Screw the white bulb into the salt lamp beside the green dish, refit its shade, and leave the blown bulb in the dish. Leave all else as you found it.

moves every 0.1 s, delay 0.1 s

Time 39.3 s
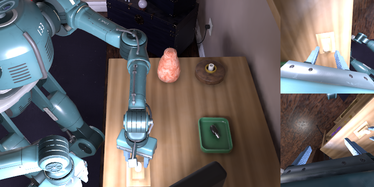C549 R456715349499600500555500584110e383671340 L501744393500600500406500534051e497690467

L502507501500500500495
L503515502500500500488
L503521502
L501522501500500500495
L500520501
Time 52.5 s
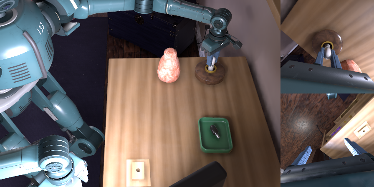C549 R456715349499600500555500584110e383671340 L575747507500600500420500440021e506695537

L499500499500552500500e500496502
L499500499500557501500
L499500499500558501500
L498500499500558501500
L498500499500559501500
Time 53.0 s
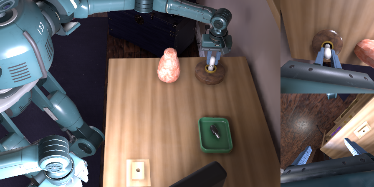C549 R456715349499600500555500584110e383670340 L575748507501600500402501518021e506694537

L498500499500558501500
L498500499500558501500e501497500
L498500499500557501500
L498500499500558501500
L498500499501558501500
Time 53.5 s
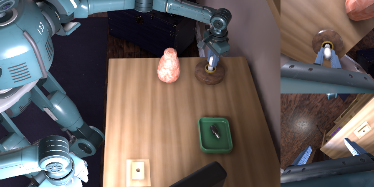C549 R456715349499600500555500584110e383670340 L575748507501600500476501597021e506694538

L498500500501558501500
L498500500501558501500
L498500500501558501500e502496499
L498500500501558501500
L499501501501558501500
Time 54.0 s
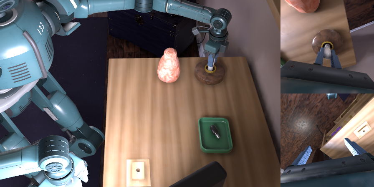C549 R456715349499600500555500584110e383670340 L575748507501600499565500576021e506693538

L499501501501558501500
L499501501501558500500
L499501501501557500500
L500501501501558500500e501495500
L500501501501557500500
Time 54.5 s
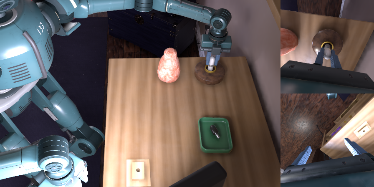C549 R456715349499600500555500584110e383671340 L575748507500600499596500471021e506692538

L500501501501557500500
L500501501501557500500
L501501501500557500500
L501501500500557500500
L501501500501544500500
